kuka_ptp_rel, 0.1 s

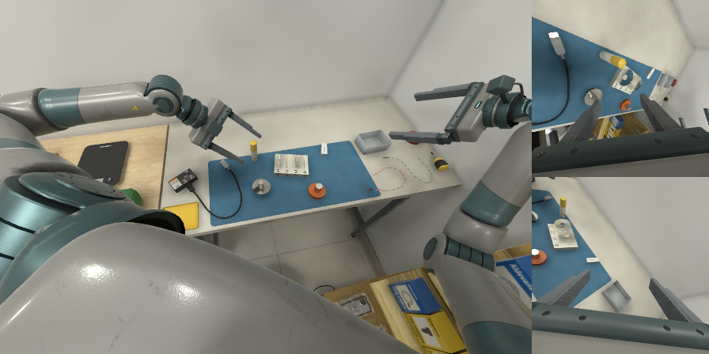R joints 44 11 -2 104 55 -104 123, 704 -125 245, 41 67 -62, 90 -18 40, 128. L joints 22 81 -31 138 -97 48 114, 458 269 157, 36 -57 -74, 79 -24 57, 85. Torso joints 792. Camera 117 34 622, 48 25 -84, 45 -89 0

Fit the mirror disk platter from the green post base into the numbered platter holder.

L: PTP_REL {A1 -0.45, A2 -1.71, A3 -0.79, A4 -0.56, A5 0.70, A6 0.91, A7 5.27}
L: GRIP(81.1)
